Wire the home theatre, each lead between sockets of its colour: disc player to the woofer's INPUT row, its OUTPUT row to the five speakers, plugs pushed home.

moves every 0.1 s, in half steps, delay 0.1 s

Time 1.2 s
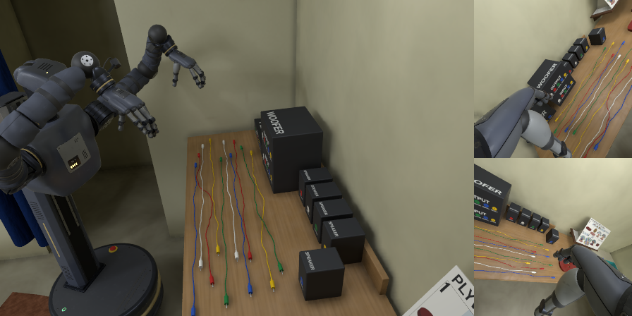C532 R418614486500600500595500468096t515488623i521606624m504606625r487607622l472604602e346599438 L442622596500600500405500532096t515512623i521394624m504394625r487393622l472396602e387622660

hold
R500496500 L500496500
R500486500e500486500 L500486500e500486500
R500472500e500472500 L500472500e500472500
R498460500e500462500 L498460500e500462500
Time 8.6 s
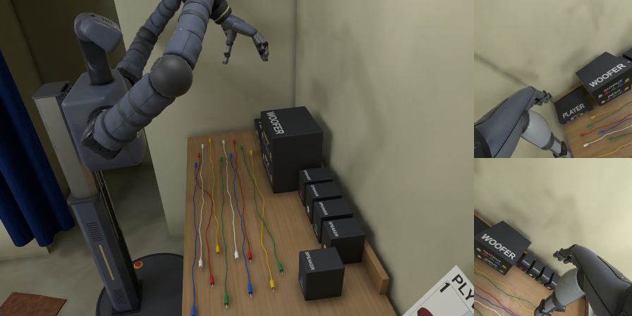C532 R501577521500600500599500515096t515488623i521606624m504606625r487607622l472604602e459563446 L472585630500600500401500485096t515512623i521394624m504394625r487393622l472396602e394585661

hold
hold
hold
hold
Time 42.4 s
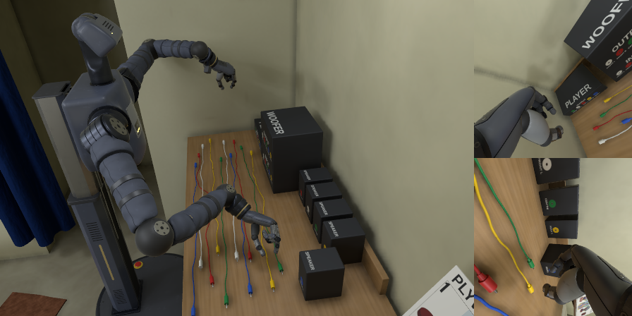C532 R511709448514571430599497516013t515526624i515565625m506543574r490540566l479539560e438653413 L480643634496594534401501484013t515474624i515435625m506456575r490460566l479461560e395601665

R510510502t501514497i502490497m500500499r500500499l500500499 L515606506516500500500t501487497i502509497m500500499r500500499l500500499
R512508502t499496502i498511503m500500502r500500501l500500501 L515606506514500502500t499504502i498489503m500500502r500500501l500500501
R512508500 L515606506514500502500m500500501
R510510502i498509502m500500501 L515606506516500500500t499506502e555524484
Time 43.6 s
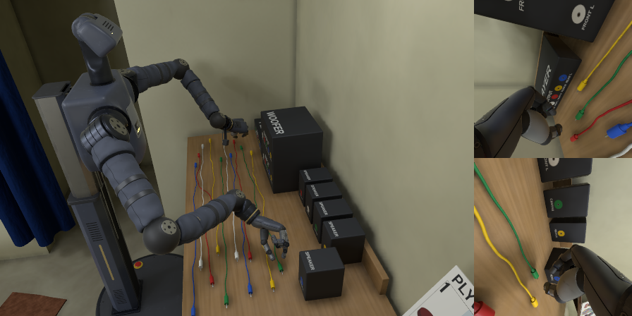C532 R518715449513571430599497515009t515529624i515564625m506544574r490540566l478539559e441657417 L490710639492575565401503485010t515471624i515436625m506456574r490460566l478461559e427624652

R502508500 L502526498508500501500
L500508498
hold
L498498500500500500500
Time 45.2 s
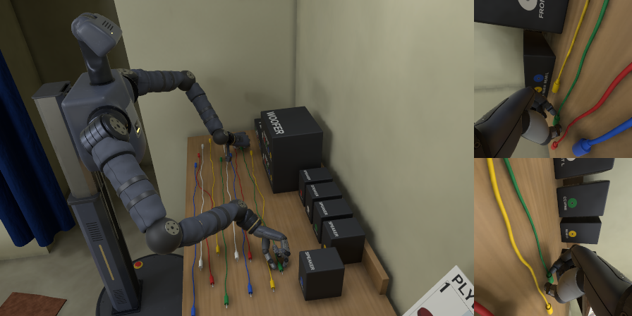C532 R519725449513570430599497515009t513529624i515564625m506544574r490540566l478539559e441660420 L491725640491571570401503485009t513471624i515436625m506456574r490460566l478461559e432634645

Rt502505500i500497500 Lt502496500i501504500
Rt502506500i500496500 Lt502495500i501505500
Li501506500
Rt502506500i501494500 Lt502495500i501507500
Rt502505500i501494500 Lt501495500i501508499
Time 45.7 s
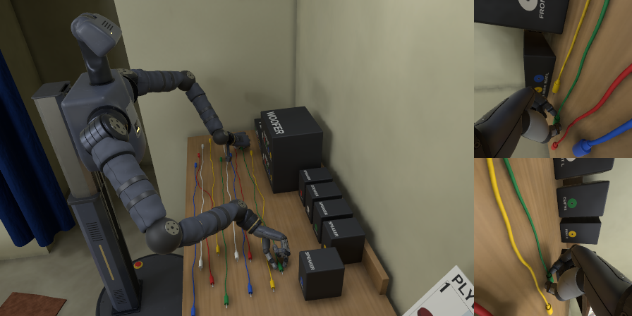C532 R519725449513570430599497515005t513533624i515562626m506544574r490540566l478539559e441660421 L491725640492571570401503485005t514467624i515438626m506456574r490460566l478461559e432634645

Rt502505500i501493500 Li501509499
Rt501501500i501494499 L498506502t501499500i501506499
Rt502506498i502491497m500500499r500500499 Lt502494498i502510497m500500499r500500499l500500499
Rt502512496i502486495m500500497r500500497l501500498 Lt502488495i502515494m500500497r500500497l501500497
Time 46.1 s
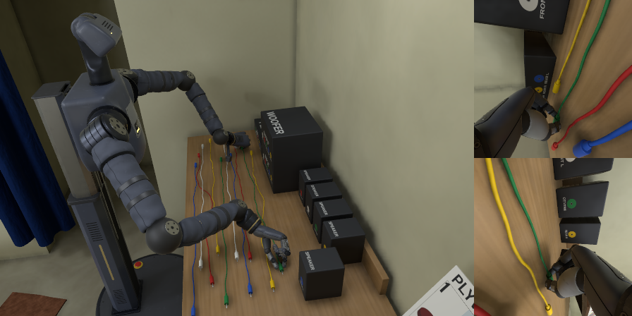C532 R519725449514570430599496516001t514536625i515560627m506544574r490540566l478539559e441660421 L491725640492571570401504485002t514465625i515441627m506456574r490460566l478461559e432635645

Rt503516494i503483493 L496506501t502485494i503517493
R496504499t502514495m500500497r500500497l501500497 L496504501t502486495m500500497r500500497
R496496501500498502500t502514495i503482494m500500497r500500497 L494494501t502486496i503518494m500500497r500500497l501500498
R493484507500494502500m500500497r500500497l500500498 L493482503502504502500m500500497l500500498
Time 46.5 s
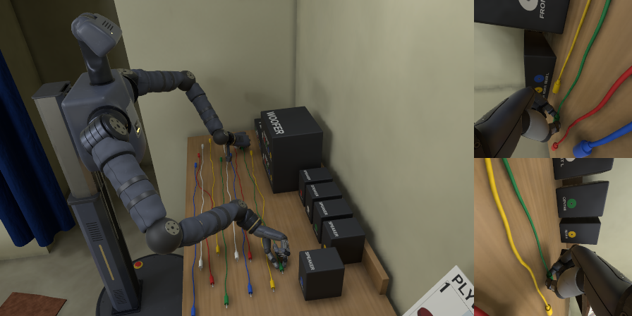C532 R519725449513570430599496516000t514537624i516559626m506544571r490540563l479540557e441660420 L491725640492571570401504485000t514464624i516442626m506456571r490460563l479460557e432635645

R490468525500486502500t502512496i503486495m500500497r500500497l500500498 L495474505503514505500t502488497i503515495m500500497r500500497l500500498
R485460542497478504500t502508498i502490497m500500497r500500497l500500498 L495472509503522507500t502492498i502510497m500500497r500500497l500500498e469484528
R480462562495472503500t501507498i501492497m500500497l500501498 L492472513505528507500i501508498m500500497l500499498
R476466577495470503500t501508498m500500497r500501498l500501498 L490476515507532507500m500500497r500499498e456482534
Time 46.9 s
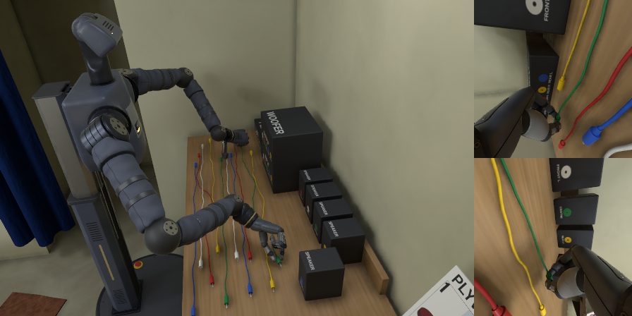C532 R517720454519570431597498525000t514536624i517558626m506544568r490540559l479540554e441658418 L490720641496569572400501494001t514465625i517443626m506456567r490460560l479460554e428631650

R474470587495468503500 L489480517507534509500i501508497l500499499e448486534
R474472591495468503500i501492498r499502500 L491480521507536509500r500498499e446484532
R471476595497468504500 L488482522507536509500e447480530
R471478595497468504500 L486484522507534507500t501490497i501510497e445482528
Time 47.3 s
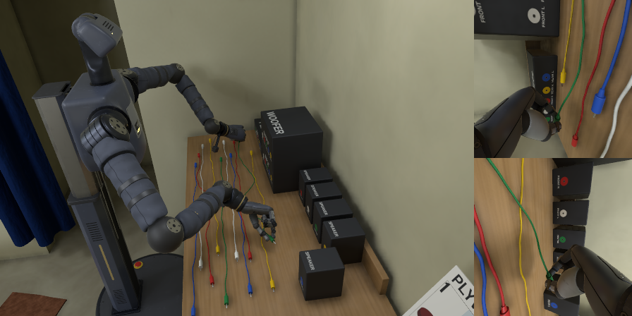C532 R512713472533568435588502547001t514536625i516559626m506544565r490541558l478541553e443658420 L489716645510566575402494519001t515465625i516442626m506456565r490459558l478459552e418628657

R473482593495470503500 L488486524505534507500t501492498i501508498e443482526
R475482595495470503500 L488486524505534509500
R473484597495468503500e526510541 L488488526507534509500t501491497i502509497
R473486595497468504500e528508541 L490488527507534509500t500492498i501509497e445488516
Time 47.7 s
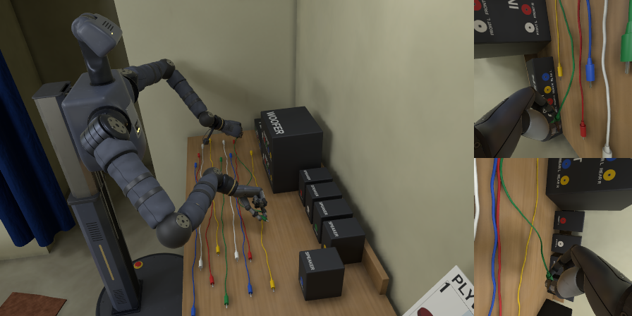C532 R507708493546567442575506566001t514536625i516559626m506544565r490542558l478541553e447661427 L487712650525563573411486543001t515465625i516442627m506456564r490458558l478459552e406623662

R475488595497468504500e525510544 L488490526507534509500
R475488595497468504500e525510548 L487490528507534507500t501491497i501509497
R477488596495468503500e526508553 L489492529507534507500t501492497
R477490596495468503500e526506555 L491494531507534509500
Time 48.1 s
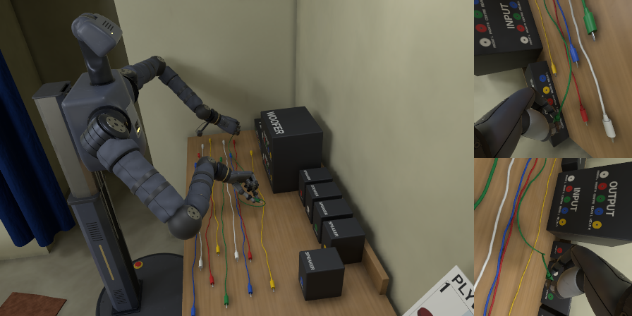C532 R501706514557567453557509582001t514536625i516559626m506544565r490542558l478541553e453663437 L485710655540561568426478563001t514465625i516442626m506456564r490458558l478459552e395620665

R477492596497468504500e526504557 L493494531505534509500m500500501
R479490596497468504500e525500559 L493494531505534509500i501508498
R481492594495468503500e525498561 L495496530507534509500
R483492597497468504500e525494563 L500494528507534507500
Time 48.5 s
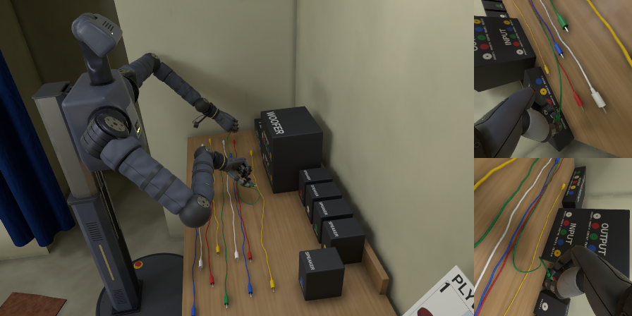C532 R497704536565567465535514593001t514536625i516559626m506544565r490542558l478541553e459664450 L483709662552561559446471579001t514465624i516442626m506456565r490458558l478459552e390616666

R485494595497468504500e522492564 L501496531507534507500
R487494595497468504500t501510497i501490497r500500499e520488564 L503498533507534509500e512488498
R492496592497468504500t502511496i502489496m500501499l500501499e519484562 L505500531507534509500e510504498
R497498583497468504500t502513496i502487496r500501498e511490532 L508506528506534511500e516512499
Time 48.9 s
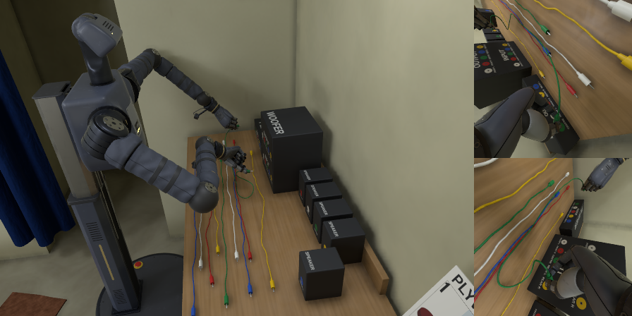C532 R494702557570568479512517598001t514536625i516559626m506544565r490542558l478541553e464663464 L484707668563561547469464588001t514465624i516442627m506456565r490458558l478459552e392612666

R509500562497472504500t502514495i502486495m500501499l500501499e518478537 L519504519505530509500e525514496
R518502541497478504500t502516495i503485495m500500499 L522504512505522507500e529514494
R515500519498486502500i503484494 L515502504504512503500
R503500505500494500500t502514496i502486495m500500499
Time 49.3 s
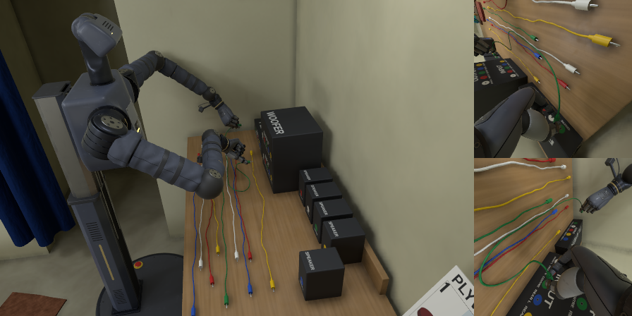C532 R495702572572569492492520598000t514536624i516558626m506545564r490543557l478542551e468658473 L487709672568564536491459591001t514465624i516442627m506456565r490458558l478459552e396615665

Rt502509498i501490497 L500498500500500500500
R498498498t502508498i501492498m500500501
Rr500500501
Rt501508497i501492497l501499501
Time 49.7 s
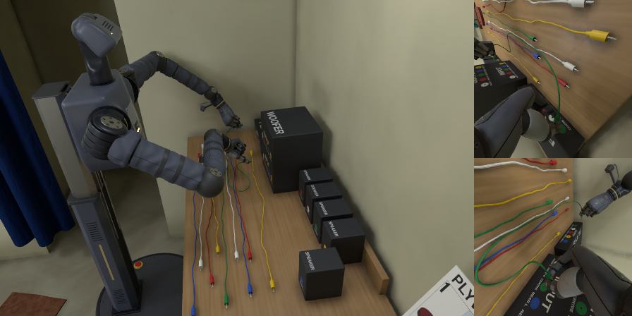C532 R496702572572569494489520597001t514536625i516559626m506545563r490543556l478542551e468657473 L488709672568564535493458591001t514465624i516442627m506456565r490458558l478459552e397615665

Rm500500501
R508510501 L506508503500502502500
R522526503500500502500 L519524507500506502500
R532538505499498504500 L531536509501510504500e545534487
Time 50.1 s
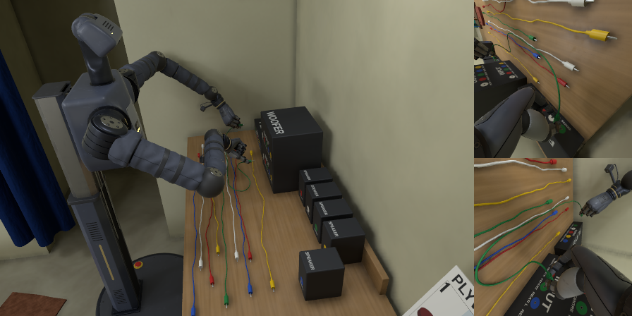C532 R497703573572569494489520597001t514536624i516559626m507545565r490543558l479541552e468658473 L489709672568565534494459591001t514465624i516442627m506456565r490458558l478459552e398615665

R538540504 L537538512501510506500e547542483
R536530502500498502500 L535528511499508504500e547534481
R530518503 L531516507
R526508502 L526506504
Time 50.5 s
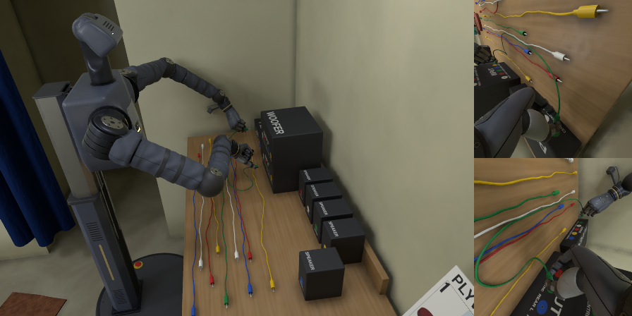C532 R504711573570571494488520597001t514536624i516559626m507545565r490543558l479541552e468658475 L496717674568567530501459591001t514465624i516442627m506456565r490458558l478459552e408623661

R520504501 L520504501
R518500503 L516500500
R514498502 L514500500
R512498500 L512500502
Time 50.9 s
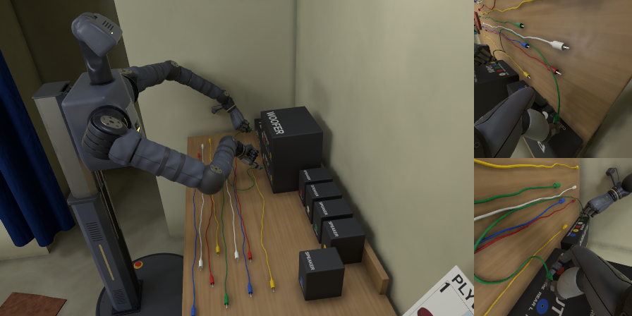C532 R509712574570571495487520597001t514536624i516559626m507545565r490543558l479541552e468657477 L501718675568567529502459591001t514465624i516442627m506456565r490458558l478459552e413625659

R510498500 L510500500
R508500499t501509498i501491498 L506498501
Rt501510497i502490497 L504498501
Rt501512496i502488496m500500499r500500499l500501499
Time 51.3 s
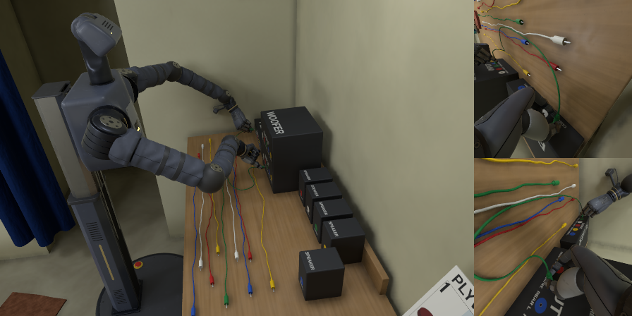C532 R510712575570571495487520597001t515536624i516559626m507545565r490543558l479541552e468656477 L503718675568567529501458591001t514465624i516442627m506456565r490458558l478459552e415626658

Rt500513496i502486495
Rt500514495i502485495
Rt500515495i502484494m500500499r500500499
hold
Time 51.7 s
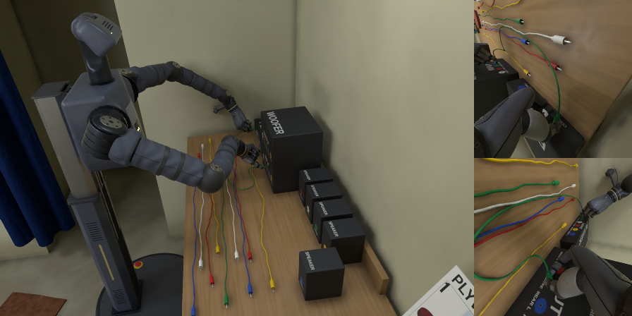C532 R510712575570571495487520597000t515537624i516559626m507545564r490543557l478542551e468656477 L503718675568567529501459591001t514465624i516442627m506456565r490458558l478459552e415626658

hold
Rr500501499
hold
hold
R499502496501498496500 L504502501
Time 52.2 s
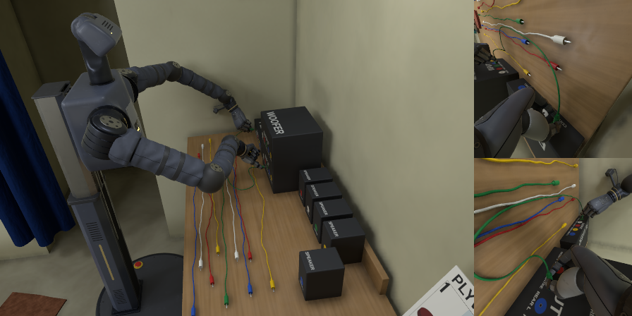C532 R510712575570571495487520597000t515536624i516558626m507545563r490543556l478542551e468656477 L503718675568567529501459591001t514465624i516442627m506456565r490458558l478459552e415626658

R491504493501494492500
R487504494501492492500t501513496i503486496 L502500498
R488500498501492492500t501509497i502491497 Lt501492498i502511496
Rt501508498i501492498r500499501 Lt501490498i502512496m500499499r499499499
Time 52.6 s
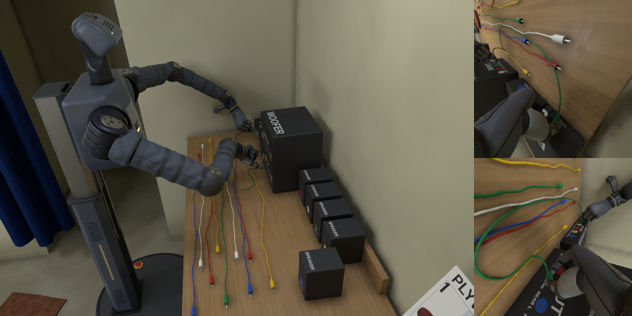C532 R509712574574568499484520597000t514536624i517559626m507545563r490543556l478542551e468658475 L503718675568567529501459591001t515465624i516442627m506456565r490458558l478459552e416626658

R500502500500498498500m500500501l500499501 Lt501491498i502510497m500499498l500499499
R506502499 Lt501492498i501508498m500500499
R508502499m500499502r500500501
R510500502 Li501509497m500500501r500501501l501501501
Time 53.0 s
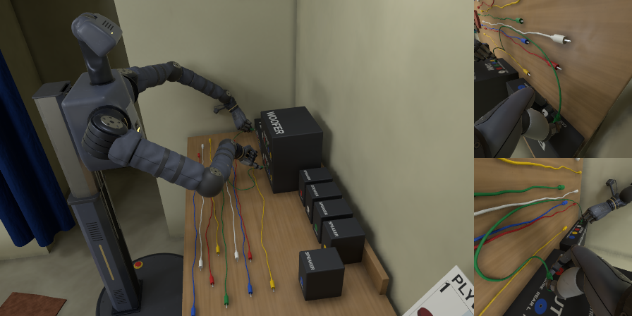C532 R509712574575566500483520596001t514536625i516559626m507545564r490542557l478541552e467658474 L503718675568567529501459591001t515465624i516442627m507455564r490457557l478458552e416626658

R510498502 Lm500500501
R510498502
R512500500i501490497
Rt501510497i502489496m500501499
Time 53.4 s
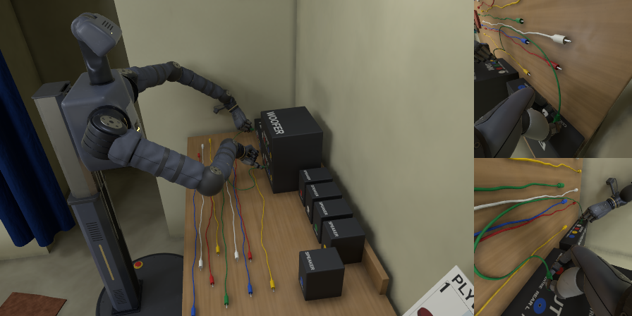C532 R510712574575567500482520596000t515536625i516559626m507544565r490542558l478541552e468657475 L503718675568567529501458591001t515465625i516442626m507456565r490458558l479459553e416626658

Rt500511496i502488495r500500499
Rt500513495i502487495m500501498l501501499
Rt500515495i502486495
Rt501516495i502485495
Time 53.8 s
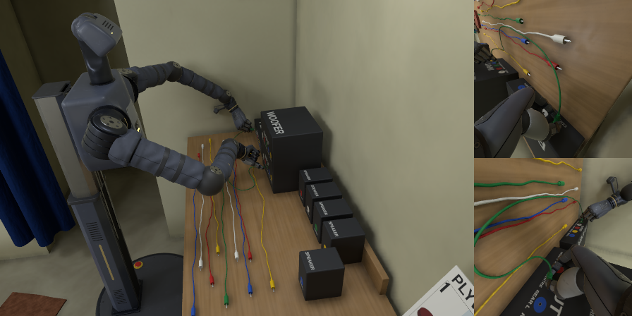C532 R511712574575567500483520596001t514536624i516558626m507545564r490542557l478541551e468657475 L503718675568567529501459591001t515465625i516442626m507456565r490458558l479459553e416626658

Rr499501499
hold
Rt502512496i502487496
Rt502509497i502490497
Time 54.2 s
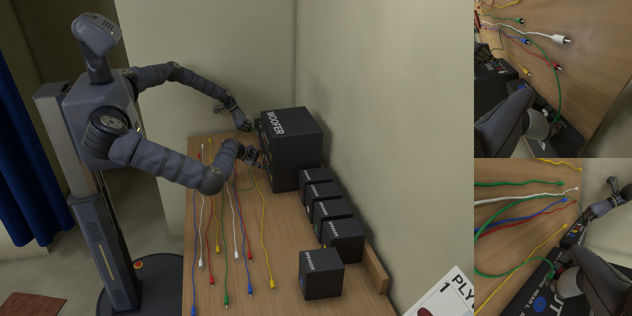C532 R511712574575566500483520596000t514537624i516559626m507545563r490543556l478542551e468657475 L503718675568567529501459591001t515465625i516442626m507456565r490458558l479459553e416626658

Rt502510497i502489497
Rt500508498i501492498
Rt500508498m500499501r500499501l500499501
hold
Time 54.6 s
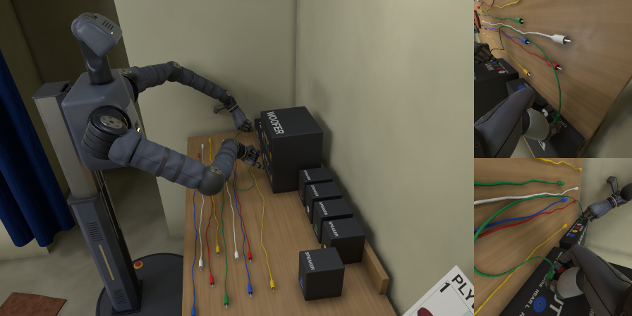C532 R511712574575566500483520596001t514536625i516559626m507545563r489543556l478542551e468657475 L503718675568567529501459591001t515465625i516442626m507456565r490458558l479459553e416626658

Ri501491497m500500502
hold
hold
hold
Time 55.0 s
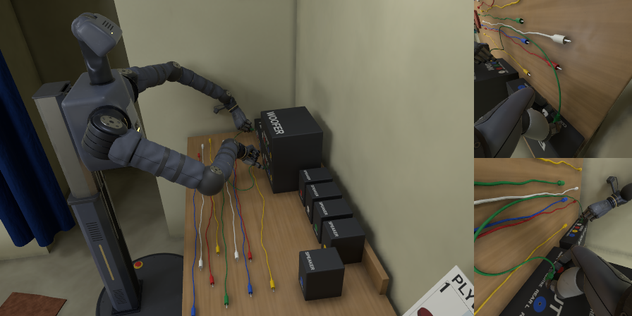C532 R511712574575566500483520596001t514536625i516559626m507545565r490542557l478541552e468657475 L503718675568567529501459591001t515465625i516442626m507456565r490458558l479459553e416626658

hold
hold
hold
Lt499492497
hold
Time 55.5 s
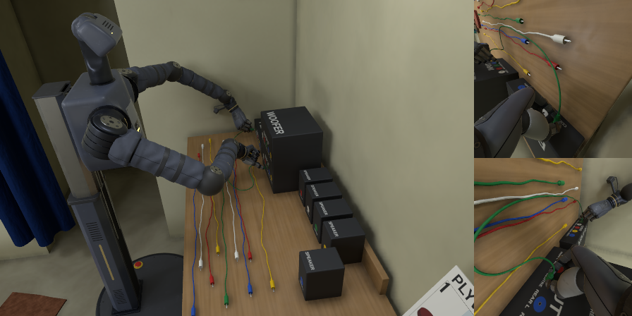C532 R511712574575566500483520596001t514536625i516559626m507545565r490542557l478541552e468657475 L503718675568567529501459591001t515465624i516442626m507456565r490458558l479459553e416626658

hold
hold
hold
hold
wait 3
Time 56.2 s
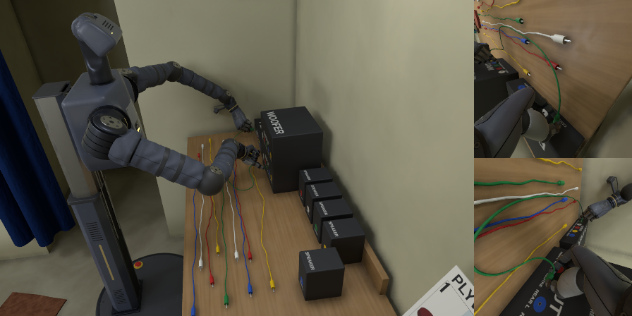C532 R511712574575566500483520596001t514536625i516559626m507545565r490542557l478541552e468657475 L503718675568567529501459591001t514465624i516443626m507456565r490458558l479459553e416626658

hold
Rt502509497i501492498r500500501l501500501
hold
hold
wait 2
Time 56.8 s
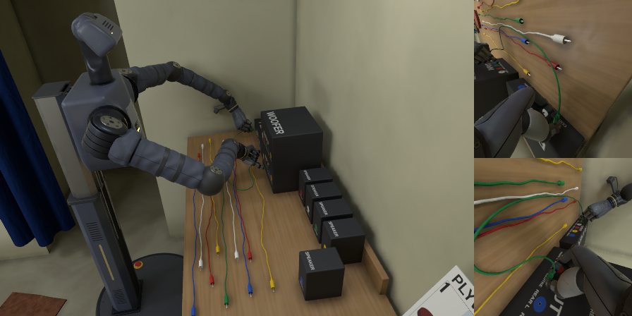C532 R511712574575566500483520596001t514537624i515559626m507545565r490542558l478541553e468657475 L503718675568567529501459591001t514465624i516443626m507456565r490458558l479459553e416626658

hold
hold
Lt501492498i501508497
hold
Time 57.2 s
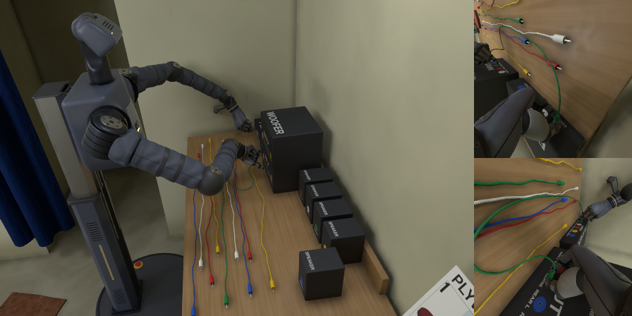C532 R511712574575566500483520596001t514537624i515560627m507545565r490542558l478541553e468657475 L503718675568567529501459591001t514465624i516443626m507456565r490458558l479459553e416626658

R498502500501498494500
R492508497501498482500
R486512496502496472500
R486512496503496468500
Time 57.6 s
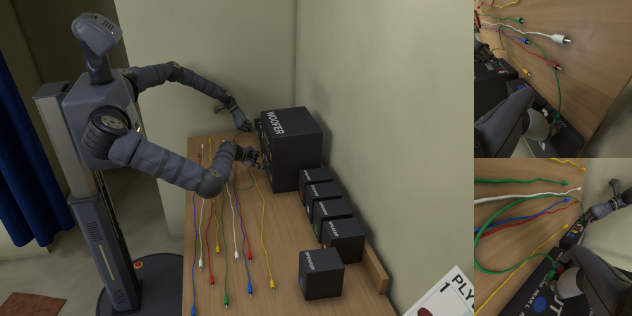C532 R510713574580560501483521596001t514537624i515560627m507545565r490542558l478541553e467659474 L503718675568567529501459591002t514465624i516442626m507455565r490458558l479459553e416626658

R486508496505496468500
R486500498505496468500
R492494499502498476500i502490497
R498496500500498488500t500507498
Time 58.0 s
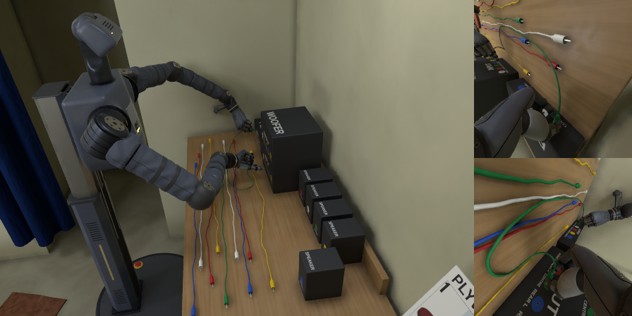C532 R508713574592540505485521597001t514537624i515560627m507545565r490542558l478541553e460668472 L503718675568567529501459591002t514465624i516443626m507455565r490458558l479459553e416626658

R504498501
R506500501i501491497
R510498502
R510498502
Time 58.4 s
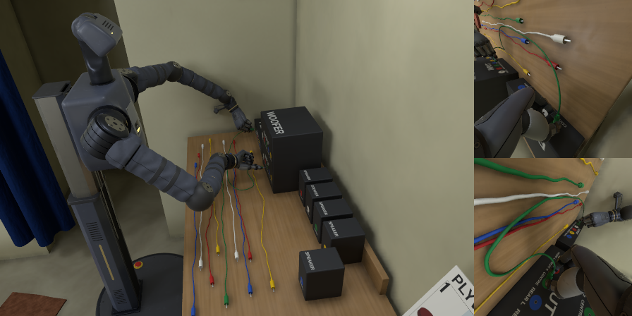C532 R509713574593537506485522596001t514536624i516559626m507545565r490542558l478541553e459669471 L503718675568567529501459591002t514465624i516443626m507455565r490458558l479459553e416626658

R510500500
R510500500
R508500501
Rt502510497i502490497r500500499
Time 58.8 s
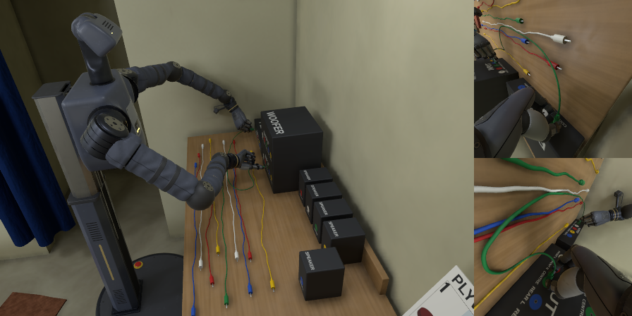C532 R510712574593537506485522596001t514536624i516559626m507545565r490542558l478541553e459668472 L503718675568567529501458591002t514465624i516442626m507455565r490458558l479459553e416626658

Rt502511497i502489497m500500499l500500499
Rt502512496i502487496m500500498r500501498l500501499
Rt501513496i501486495l500501499
Rt501515495i502484494
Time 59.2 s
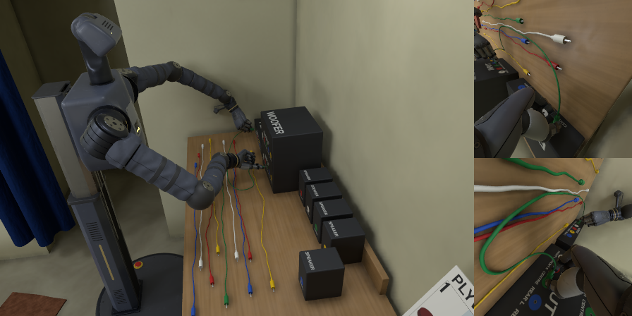C532 R510712574593537506485522596000t515537624i516559626m507545564r490543557l478541552e459668472 L503718675568567529501459591002t514465624i516442626m507455565r490458558l479459553e416626658

R503502496500498498500i503483494l500500499
R495502491500492498500r500500499
R489502490501488496500
R486500496501484496500t502513496i501486495m500500499
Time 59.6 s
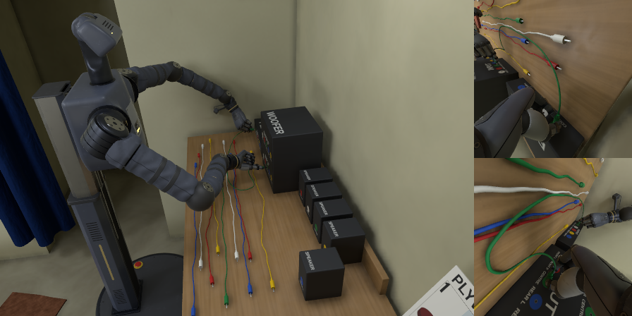C532 R510713574593536510482522596000t514537624i517559626m507545563r490543556l478542551e459668471 L503718675568567529501459591002t514465624i516443626m507455565r490458558l479459553e416626658

R490500498500488498500t502509498i500491497e508492485
R498498500500494498500t502508498i500492498m500500501r500500501l501500501e507492495
R504500501e502496500
R508500499e502498502
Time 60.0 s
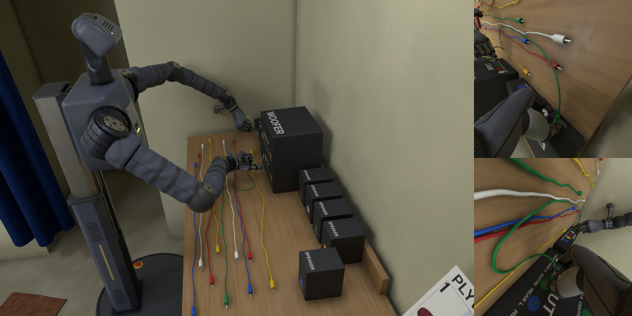C532 R508712574593534516475522594001t514536625i516559626m507545563r490543556l478542551e460667468 L503718675568567529501458591002t514465624i516443626m507455565r490458558l479459553e416626658

R508500501m500500501r500500501e504498503
R510500502
R510500502
R510500500
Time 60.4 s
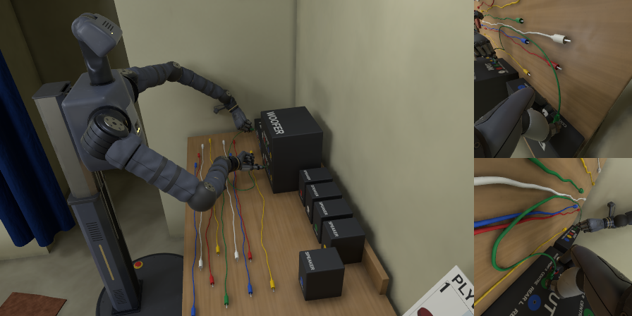C532 R510713574593534516475522594001t514536625i515559627m507545564r490543557l478542552e461667468 L503718675568567529501458591002t514465624i516443626m507455565r490458558l479459553e416626658

R508500499
Ri502490497l500499501
Rt502510497i502489496
Rt502512496i502488495m500500499r500500499l500500499
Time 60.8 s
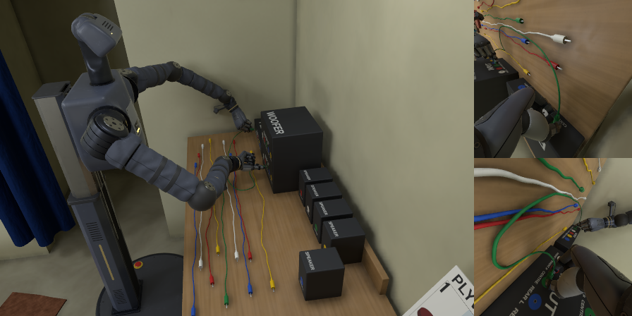C532 R511713574593534516475522594001t514536625i516559627m507545564r490543558l478541552e461666468 L503718675568567529501458591002t514465624i516443626m507455565r490458558l479459553e416626658

Rt502513495i502487495
R504498501500502502500t503522491i504478491l501500500 L502500500t501487496i502512496
R504498503499504504500t504533484i506467483 L504500501500498498500t502481494i503518494
R504498503t505536481i508463479 L506500499t502481493i503518493m500500499r500499499l500499499
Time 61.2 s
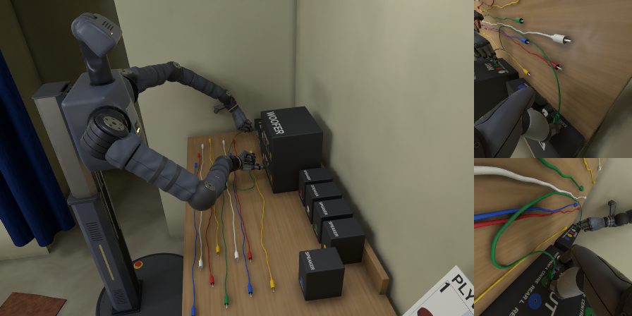C532 R511712574592535515476522595000t515537624i516559626m507545564r490543557l478541552e461666469 L503718675568567530501458591001t515465624i516443626m507455565r490458558l479459553e416626658

Rt505536481l500501499 L508500499t502480493i504521492m500500498
R506500501 L512500500t502477491i504525489r500499498
R510500500500498502500m500500499r500500499 L518500501500502500500t503473488i504528486l500500499
R516500499500496502500 L522502501500506500500t503470486i501531484
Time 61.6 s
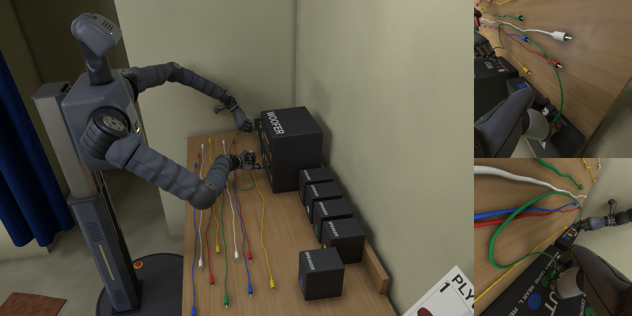C532 R512712574592536515476522595000t514538624i516558626m507545563r490543557l478542551e462666469 L504718676569566530500458591000t515464624i520443627m507455563r490457556l478458552e416627658

R525502496500494500500 L526502502500508500500t504467484i503534481
R533504493500492498500 L532500503500508500500t505465481i506537478
R538504492500492500500 L534500503500508500500
R540504492500494500500 L534498503500506498500i507538478
